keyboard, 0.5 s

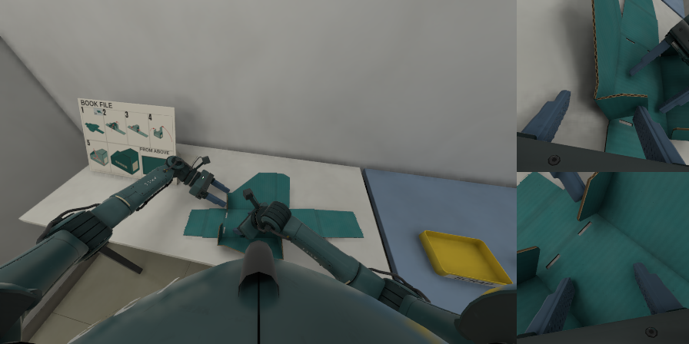R -52 560 300, -47 81 36, 61 0 79, 70. L -130 537 395, 79 59 -18, -1 -29 -96, 74. Base. Head 0 46. Camera 578, 0 71 70, 100 0 0

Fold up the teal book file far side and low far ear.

L> d24 s13 k1 x35
